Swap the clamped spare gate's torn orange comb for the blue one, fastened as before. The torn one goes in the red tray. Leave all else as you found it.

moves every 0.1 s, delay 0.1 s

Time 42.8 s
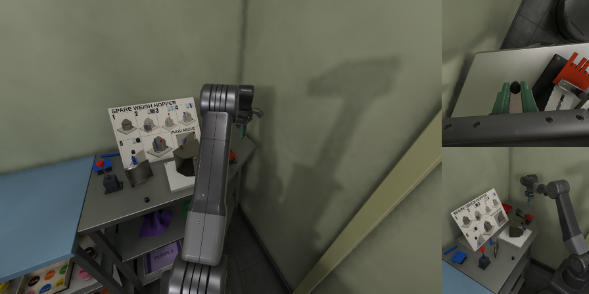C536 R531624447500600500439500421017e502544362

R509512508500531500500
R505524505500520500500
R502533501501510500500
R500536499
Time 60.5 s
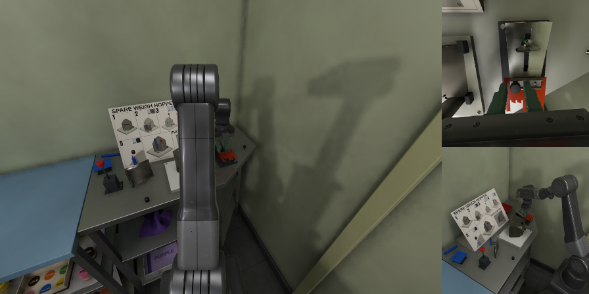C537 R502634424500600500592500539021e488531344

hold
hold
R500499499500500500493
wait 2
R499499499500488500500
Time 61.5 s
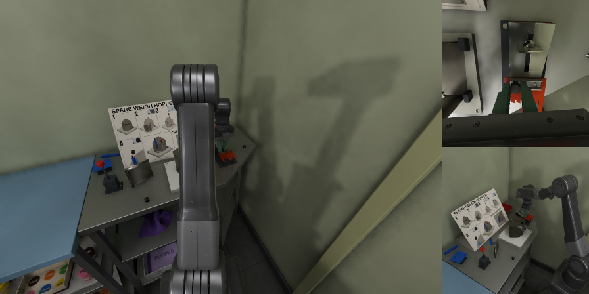C537 R502634424500600500582500558016e487531344

R499499498501440500500
R499499498500440500500
R499499498500441500500
R499499498500441500500
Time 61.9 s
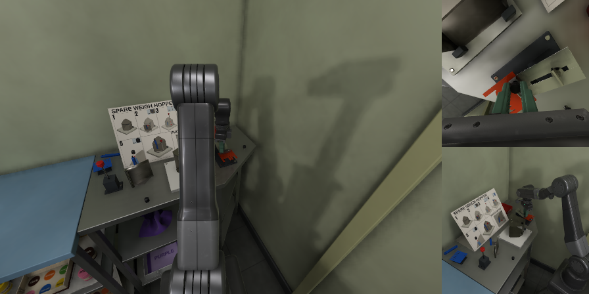C536 R503632425500600500506500600016e488528344

R499499498500440500500
R499499498500440500500
R499499498500440500500
R499499498500440500500
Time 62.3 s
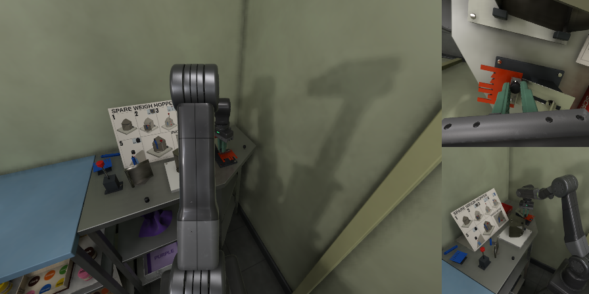C536 R503632425500600500426500567016e488528345

R499499498500441500500
R499499498500441500500
R499499498500440500500
R500499498500440500500
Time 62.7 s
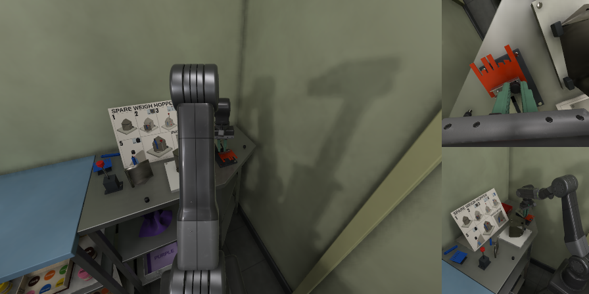C536 R503632425500600500401500484016e488528345

R500499498500440500500
R500499498500440500500
R500499498500441500500
R500499498500441500500
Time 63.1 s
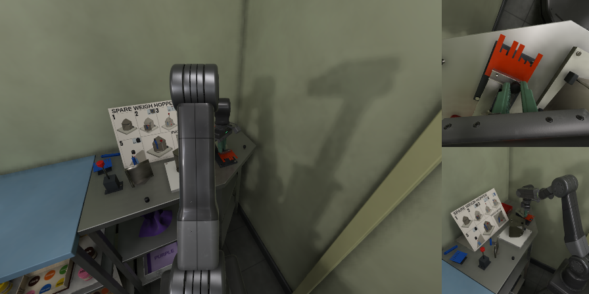C536 R503632425500600500451500413016e489528345

R500499498500440500500
R500499498500440500500
R500499498500440500500
R500499498500441500500
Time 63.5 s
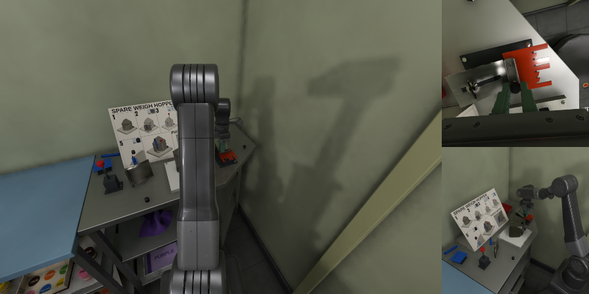C536 R503632425500600500538500407016e489528344

R500499498500443500511
R500499498500453500500
R500499499500466500500
R500499499500482500500
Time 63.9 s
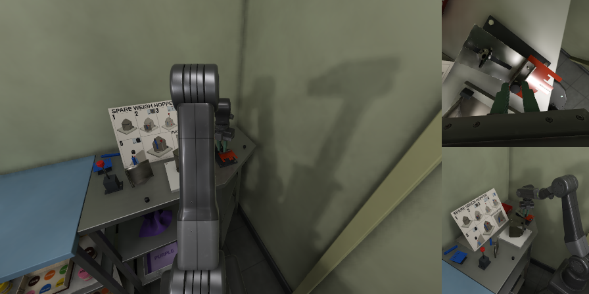C536 R503631424500600500593500464027e489528344

hold
hold
hold
hold
R499499499501512500500
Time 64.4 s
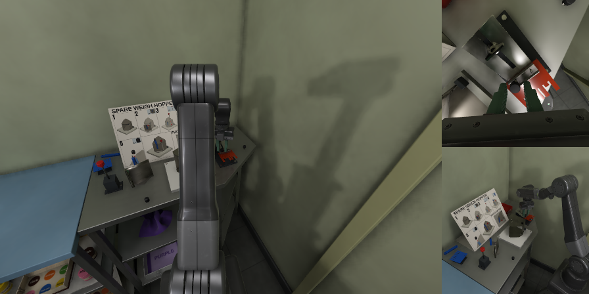C537 R502634424500600499598500479027e487531344

R499499499500526500500
R500499499500541500500
R500500500500553500500
R500499499500559500500
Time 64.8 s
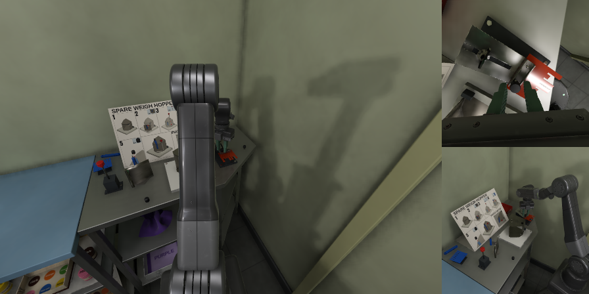C537 R502634424500600500584500446027e487531344

R500499499500560500500
R500499499500560500500
R500500499500559500500
R499500499500559500500
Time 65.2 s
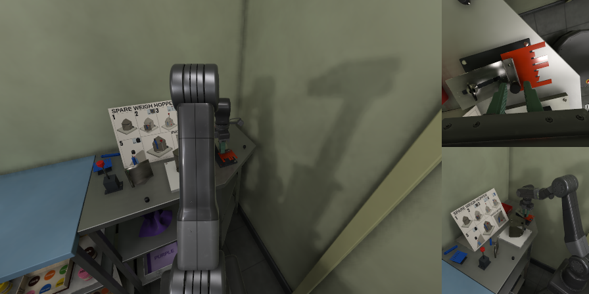C537 R502634424500600500510500401027e488531344

R499499499500560500500
R500499499500560500500
R500499499500559500500
R500500499500559500500
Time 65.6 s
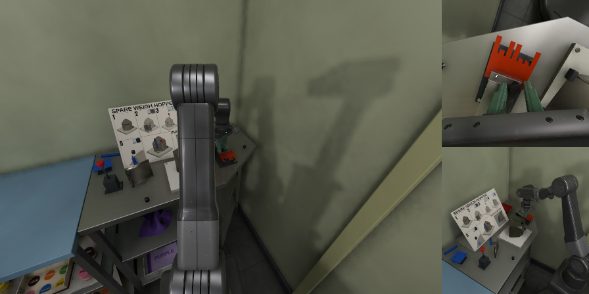C536 R503631425500600500429500430027e489528345

R499500499500560501500
R500499499500560501500
R500499499500560500500
R500499499500560500500
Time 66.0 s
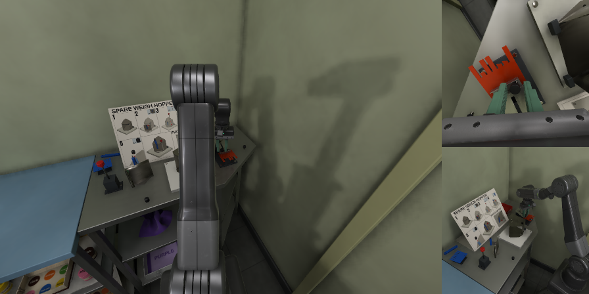C536 R503632425500600500401500511027e489528345

R499499499500559500500
R500499499500559500500
R500500499500560500500
R500500499500560500500
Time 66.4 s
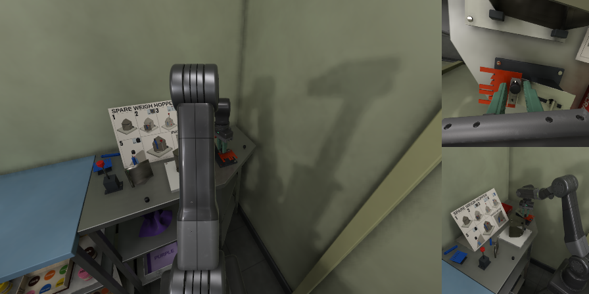C537 R502634424500600500447500585027e487531344

R500499499500559500500
R499499499500559501500
R499499499500560501500
R500499499500560500500
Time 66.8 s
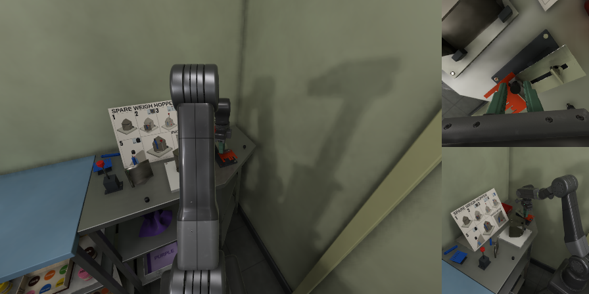C536 R503632425500600500533500594027e489528345

R500499499500557499483
R500500499500547500500
R500500499500534500500
R500499499500518500500
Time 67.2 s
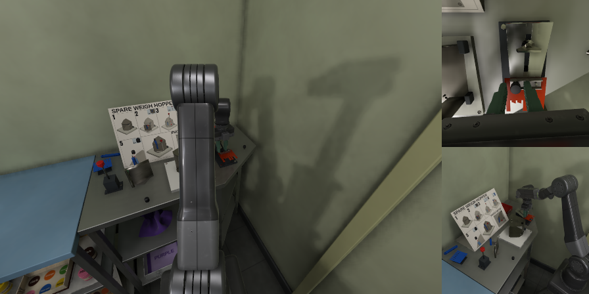C537 R502634424500600500592500539024e488531344

hold
hold
R499499499500500500493
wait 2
R500499499500488500500
